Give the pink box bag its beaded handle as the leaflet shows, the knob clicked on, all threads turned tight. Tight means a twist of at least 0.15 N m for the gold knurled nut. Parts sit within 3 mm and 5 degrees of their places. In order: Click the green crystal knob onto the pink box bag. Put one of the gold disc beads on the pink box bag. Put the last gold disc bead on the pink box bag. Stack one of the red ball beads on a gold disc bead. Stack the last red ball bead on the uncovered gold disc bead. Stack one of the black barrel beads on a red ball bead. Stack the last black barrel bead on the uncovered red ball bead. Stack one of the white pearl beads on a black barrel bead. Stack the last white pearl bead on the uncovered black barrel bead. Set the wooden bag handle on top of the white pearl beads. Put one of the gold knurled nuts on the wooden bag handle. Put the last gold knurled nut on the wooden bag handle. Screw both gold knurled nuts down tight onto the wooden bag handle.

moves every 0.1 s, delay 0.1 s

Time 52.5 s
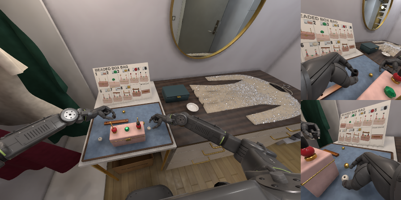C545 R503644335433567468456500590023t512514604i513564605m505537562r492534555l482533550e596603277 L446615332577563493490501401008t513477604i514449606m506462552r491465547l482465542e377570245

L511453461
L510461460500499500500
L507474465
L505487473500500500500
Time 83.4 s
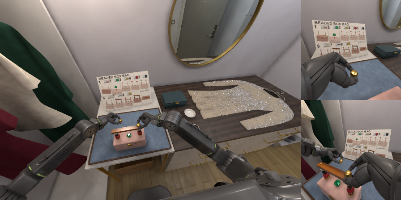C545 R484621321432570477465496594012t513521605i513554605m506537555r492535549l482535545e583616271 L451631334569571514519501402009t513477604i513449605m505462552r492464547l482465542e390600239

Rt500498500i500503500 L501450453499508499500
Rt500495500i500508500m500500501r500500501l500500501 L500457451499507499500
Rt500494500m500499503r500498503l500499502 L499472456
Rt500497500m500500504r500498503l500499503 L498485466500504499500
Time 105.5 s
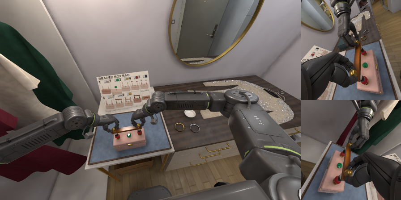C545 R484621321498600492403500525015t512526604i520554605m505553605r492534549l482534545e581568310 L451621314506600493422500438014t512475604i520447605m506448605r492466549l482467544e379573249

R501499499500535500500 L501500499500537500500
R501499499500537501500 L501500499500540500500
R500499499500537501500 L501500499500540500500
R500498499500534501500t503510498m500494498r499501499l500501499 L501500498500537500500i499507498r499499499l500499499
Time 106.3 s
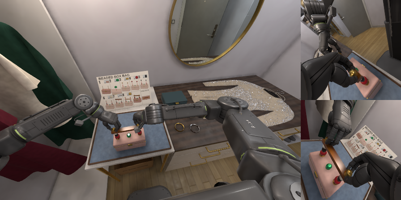C545 R484621321493600495441500581017t511524604i520554605m505553605r492535548l482534544e577576309 L451621314500600491400501507016t512476604i520447606m505448605r492465548l482466544e386573262

Rt500499499i500502500m500503500 Lt500501500i500498500m500498500
Rt500499499i500503500m500503500 Lt500502500i500497500m500497500
Rt500496500i500504500m500506500r500500501l501500501 Lt500505500i500494500m500493500r500500501l500500501
R501499499t501495500i500504500r499500503l500500501 Lm500493500r499500503l501501502
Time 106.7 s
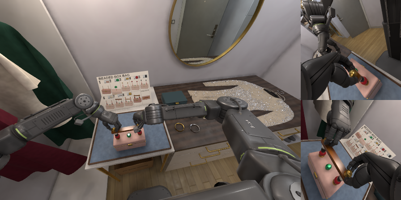C545 R484620321493600495442500581022t511522604i520557605m505557605r493534548l482534544e577576310 L451620314500600491400500508023t512479604i520442606m506443605r492466548l482466544e386573262

Rr499499503l500499504 Lm500496500r499501503l501501504
R501499499500499500500t501498500r500498503l500499503 L501500499501498500500
R501499499499492502500i500501500m500501500r500499503 L501499499504491500500r500500502l500500503
R501500500497484504500l500500501 L501499498507482501500r500500502l500500502
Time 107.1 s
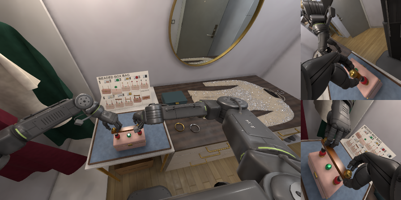C545 R484620321493600494440500580029t512518604i520560605m505560605r492532552l482533547e577575309 L451620314500600492400500505030t512482604i520439606m506439605r492466552l482467548e385573261

R501500500494476506500l500500501 L501498498510474501500
R501499500493471506500r500500501l500500501 L501499497511468502500r500500502l500500501
R501499500493470506500l500500501 L501499497510467502500l500500501
R501499501493470505500r500501501l500500501 L501499497509467502500r500500502
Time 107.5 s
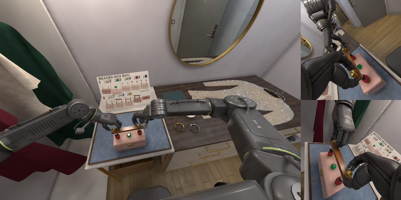C545 R484620321490598484418501557030t512518604i520561605m505561605r492533554l482533548e582572308 L451620314498600503404499471030t512482604i520439606m506439605r492466554l482467549e380571253

R501499501494471504500l500500501e498488504 L501499498507469502500
R500498502495471503500r500501501l501500501 L502499499505469502500
R499498501497469502500l501500501 L502499499502468501500
R499499500499467501500 L501499500500465500500
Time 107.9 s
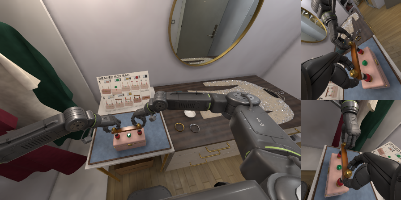C545 R484620321494597475403501526030t512518604i520561605m505561605r492534555l482533549e581569310 L451620314493599508422500438030t512482604i520439606m506439605r492466555l482467550e379572249

R499499498501462501500 L501499500498462497500
R499499497504458501500t500502500i500498500m500497500 L500500500497459495500t500497500i500503500m500503500
R499499496508454502500t500504500i500496500m500495500 L500500500496458491500t500495500i500506500m500505500
R499499496511454503500 L499500500496458489500i500506500m500505500e505511504
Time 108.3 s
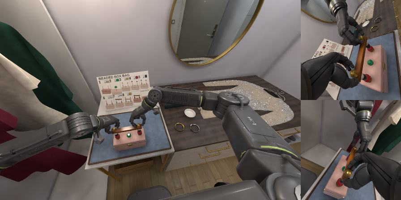C545 R484620321504597478402500479026t512520604i520559605m505558605r492534555l482533550e573572312 L451620314496600502458500409025t512479604i520442606m506442605r492466555l482467550e380576249

R500500497512459504500i500496500m500495500 L499500499497463488500t500496500i500505500m500505500
R500499498510467505500t500503500i500496500m500496500 L499499499498471490500t501500500i500501500m500501500
R501500498506479504500i500496500 L500500499499482494500t501495499i500503499m500502499r500500499
R501500498503491502500t500503500 L501500499500493497500t501490497i499506498m500504498r500500497l501500498
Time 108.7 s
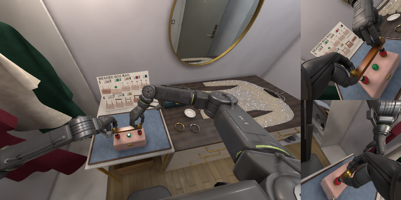C545 R484620321505600492419500441018t513523604i520554605m505554605r492534555l482533550e567573313 L451620314508600500494500400018t513477604i520446605m505445605r492466555l482467550e382579250

R501500499501506500500t500501500i499500500e504497500 L501500499500505499500t501488497i499507498m500505498
R501500499501518500500t500505499i499498499m500497499r500500499l500500499 L501500499500515500500l501500498
R502500499500529500500t501507498i499497499m500496498r500500497l500500498 L501500500500525500500r500500498l501500498
R502501499500535500500t501508498i500496499m500496498 L501500500500532500500r500500498
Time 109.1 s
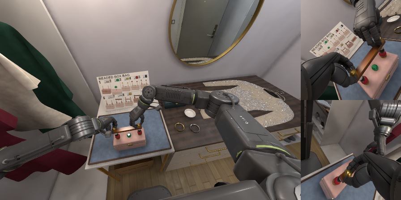C545 R484620321504600493412500453016t512524604i520553605m505552605r492534554l482533549e571572313 L451621314509600498481500402015t513475604i520447605m506448604r492466552l483467547e380577248

R502500499500538500500m500496499l501500498 L501500500500535500500r500500498l500500498
R502500499500538501500t502508498i500496499r500500498l501500498e522493494 L501500500500535500500r500500498l500500498
R502499499500537501500t503509498i499495499m500495499r500500498 L501500500500534500500
R502499499500535501500t503510498r500500498l500500498 L501500499500534500500r500500498l500499498
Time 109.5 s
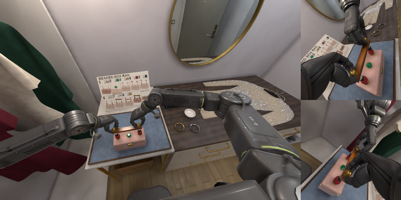C545 R484621321501600491400500496015t512525604i520553605m506552605r492534551l483533546e579570311 L451621314507600495444500417014t513475604i520447605m506448604r492467550l482467545e379573247

R501499498500533500500r500500498l500500498 L502499499501534500500
R501500498500533500500r500500498 L502500499501534500500
R501500498500534500500r500501498l500501499 L501500499500535500500r500499499l500499499
R501500498500535501500 L501500499500537500500
